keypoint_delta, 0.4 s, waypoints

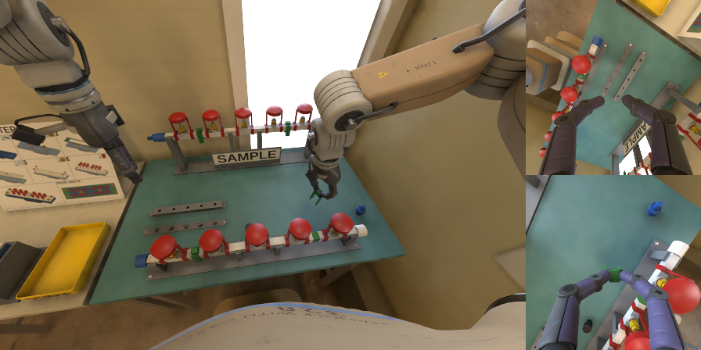R 173 433 317, 17 98 13, 59 1 -81, 12, tips 0 -12 145, 0 17 147. L -272 274 250, 0 100 0, -63 0 78, 25, tips 0 21 146, 0 -21 146. Base. Camera 585, 0 75 66, 100 0 0

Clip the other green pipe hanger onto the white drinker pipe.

R472475405535498474505497486t500510496i500479491 L500500500496500503502500496t500500500i500500500 B500500500
